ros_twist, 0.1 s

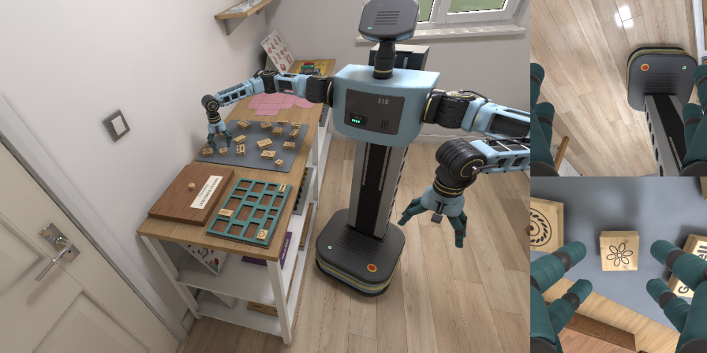R 281 -662 66, 0 0 -100, -78 63 0, 49, tips 18 -33 131, 19 33 131, -19 33 131, -19 -32 131. L 431 286 181, 0 0 -100, 0 -100 0, 112, tips 19 66 131, 19 -66 131, -19 -66 131, -19 66 131. Base. Camera 1006 268 777, -57 -52 -64, -60 79 -12

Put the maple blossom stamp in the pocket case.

right_twist: {linear: {x: -0.001, y: 0.006, z: -0.055}, angular: {x: 0.00, y: 0.00, z: 0.00}}
right_gripper: {position: 0.049}
right_thumb: {thumb_x: 0.000, thumb_y: 0.000, thumb_z: 0.000}
right_index: {index_x: 0.000, index_y: 0.000, index_z: 0.000}
right_middle: {middle_x: 0.000, middle_y: 0.000, middle_z: 0.000}
right_ring: {ring_x: 0.000, ring_y: 0.000, ring_z: 0.000}
left_twist: {linear: {x: 0.000, y: 0.000, z: 0.000}, angular: {x: 0.00, y: 0.00, z: 0.00}}
left_gripper: {position: 0.112}
left_thumb: {thumb_x: 0.000, thumb_y: 0.000, thumb_z: 0.000}
left_index: {index_x: 0.000, index_y: 0.000, index_z: 0.000}
left_middle: {middle_x: 0.000, middle_y: 0.000, middle_z: 0.000}
left_ring: {ring_x: 0.000, ring_y: 0.000, ring_z: 0.000}
cmd_vel: {linear: {x: 0.000, y: 0.000}, angular: {z: 0.00}}
